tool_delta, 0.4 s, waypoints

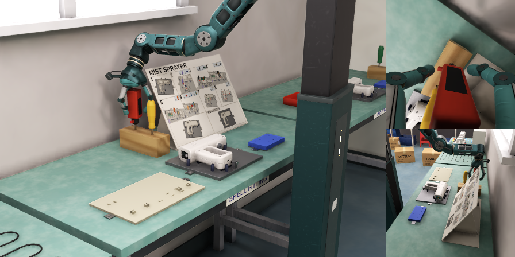R -216 521 1879, 0 100 2, 62 -2 78, 66, tips 0 -41 153, 36 21 152, -36 21 152. Base. Camera 674, 0 30 95, 100 0 0

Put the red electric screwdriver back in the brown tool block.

R500502411500500500501t500500500i500500500m500500500 B500500500
